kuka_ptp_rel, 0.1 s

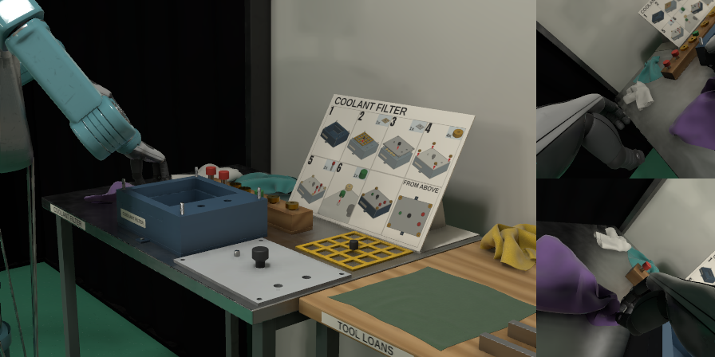R joints 29 35 -67 111 2 -72 68, 406 -122 46, 3 0 -100, 100 6 3, 0, tips 16 41 122, 20 56 124, 4 56 124. L joints 20 31 -36 128 14 -86 38, 417 150 167, 6 -1 -100, -98 18 -6, 52, tips 15 -14 125, 21 -80 125, 4 -81 125. Torso joints 417. Base. Camera -447 -1663 511, 60 76 -24, 79 -62 0

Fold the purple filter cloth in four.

R: PTP_REL {A1 0.66, A2 0.08, A3 -0.22, A4 1.07, A5 0.23, A6 -0.94, A7 -0.01}
R: GRIP(0.3)
L: PTP_REL {A1 -0.53, A2 0.61, A3 1.12, A4 -0.23, A5 1.79, A6 1.40, A7 -0.15}
L: GRIP(51.8)
